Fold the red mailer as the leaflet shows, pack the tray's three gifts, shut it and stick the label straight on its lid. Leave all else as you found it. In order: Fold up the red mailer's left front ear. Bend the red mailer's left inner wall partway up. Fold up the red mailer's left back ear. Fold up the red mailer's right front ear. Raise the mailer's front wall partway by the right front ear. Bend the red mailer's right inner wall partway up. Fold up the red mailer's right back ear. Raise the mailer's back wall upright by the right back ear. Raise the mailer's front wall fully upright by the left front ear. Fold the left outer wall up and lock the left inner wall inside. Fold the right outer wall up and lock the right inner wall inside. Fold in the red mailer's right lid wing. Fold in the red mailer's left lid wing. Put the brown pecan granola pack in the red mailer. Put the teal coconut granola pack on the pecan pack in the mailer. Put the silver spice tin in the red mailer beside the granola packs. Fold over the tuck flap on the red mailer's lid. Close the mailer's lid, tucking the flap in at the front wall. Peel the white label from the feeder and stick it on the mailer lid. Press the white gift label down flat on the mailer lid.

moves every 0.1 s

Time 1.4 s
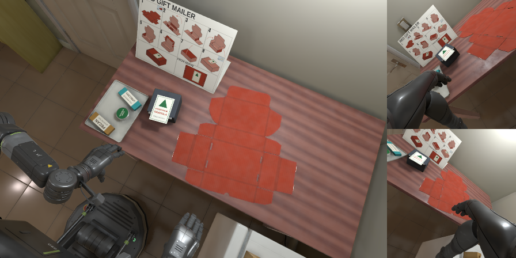C574 R485691223500600500551500586096t515488623i521606624m504606625r487607622l472604602e480690141 L422712277500600500449500414096t515512623i521394624m504394625r487393622l472396602e343668300

R498499500 L499499500
R498496499 L498497499
R498491499e500496500 L498491499e503502501
R498484498e500489499 L498484499e503501500
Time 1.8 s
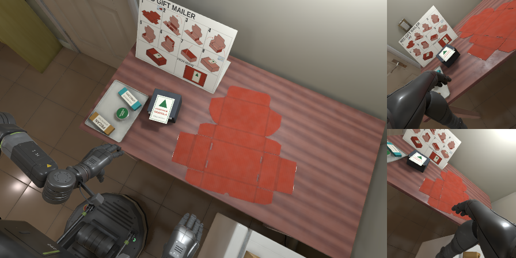C574 R484688222500600500551500586096t515488623i521606624m504606625r487607622l472604602e480690141 L422709277500600500449500414096t515512623i521394624m504394625r487393622l472396602e344668300

R498479498501500499500e499484499 L498479499501500499500e503496499
R498474499e501482502 L498475498e503492497
R498474499e500480502 L498475499e502490496
R499480500e499481500 L499479500e501489496
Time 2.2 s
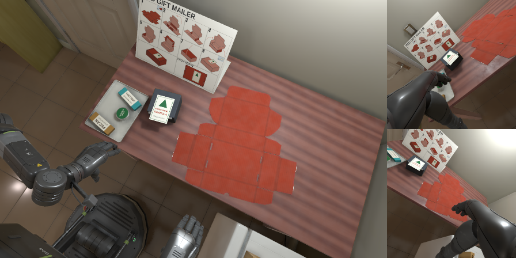C574 R484678222500600501551499586096t515488623i521606624m504606625r487607622l472604602e480682142 L422699277500600501449501414096t515512623i521394624m504394625r487393622l472396602e344665299

R499482500e499483499 L499483500e501490497
R499483500e499483499 L499483500e501489497
R498480500e499481499 L499480500e501487496
R498480500e499480499 L499480500e501487496
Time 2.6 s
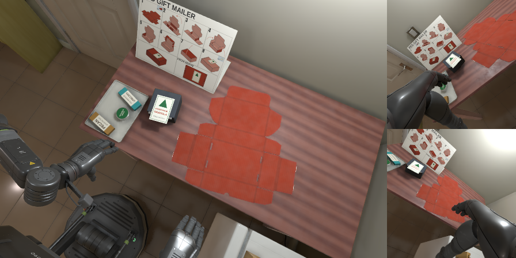C574 R484671222500600501551499586096t515488623i521606624m504606625r487607622l472604602e480674142 L422692277500600501449501414096t515512623i521394624m504394625r487393622l472396602e344660298

R499479500e499480499 L498480500e501487496
R499478501e499480500 L499479501e501486497
R499479501e500481500 L499480501e501486497
R499479501e500480501 L499479501e502486497
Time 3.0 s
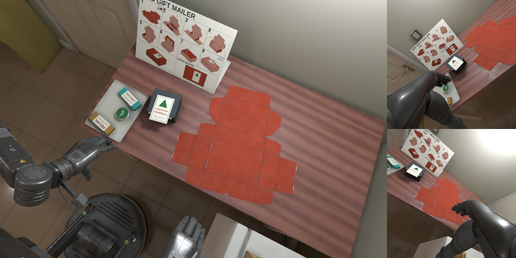C574 R484663222500600501551499586096t515488623i521606624m504606625r487607622l472604602e480666142 L422684277500600501449501414096t515512623i521394624m504394625r487393622l472396602e344655297

R499478500e499479500 L499478500e502486497
R499478500499500500500e500480501 L499478500499500500500e503487497
R499477501e500480503 L499478500e503488498
R498478502e500481502 L499478501e504489498
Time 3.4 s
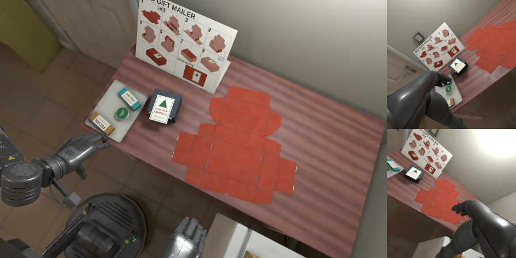C574 R485654222500600500551500586096t515488623i521606624m504606625r487607622l472604602e480657143 L422675277500600500449500414096t515512623i521394624m504394625r487393622l472396602e344649296

R498480501e500483500 L499481501e504491498
R499486500e500486498 L498486500e505495498
R499491500e500493500 L499491500e506502498
Re500500501 L499497500e506506499
